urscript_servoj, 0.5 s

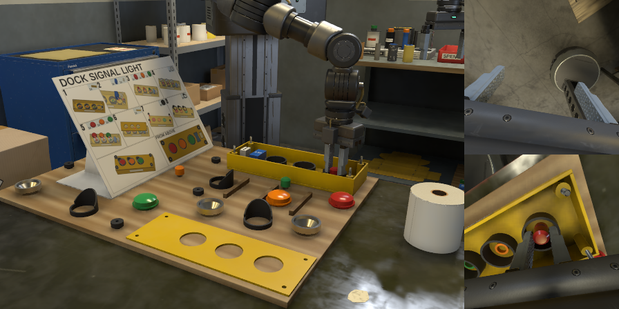R joints 76 -17 -112 42 -68 4 29, 548 49 49, 0 0 -100, 84 54 0, 25. L joints -18 120 3 136 -58 8 144, 321 463 284, 0 0 -100, 0 -100 0, 110. Torso joints 830. Base. Camera 1487 -401 458, -92 19 -34, 20 98 0
servoj([1.3265, -0.2939, -1.9531, 0.7338, -1.1881, 0.0671, 0.5123]) # right
rq_move(197) # right
servoj([-0.3150, 2.0930, 0.0538, 2.3745, -1.0113, 0.1394, 2.5131]) # left
rq_move(0) # left
set_torso([0.830])
set_base([0.000, 0.000, 0.0000])

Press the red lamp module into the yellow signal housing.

servoj([1.3045, -0.3083, -1.9728, 0.6886, -1.1711, 0.0785, 0.4902]) # right
rq_move(222) # right
servoj([-0.3230, 2.0953, 0.0582, 2.3690, -1.0090, 0.1411, 2.5116]) # left
set_base([0.000, 0.000, -0.0002])
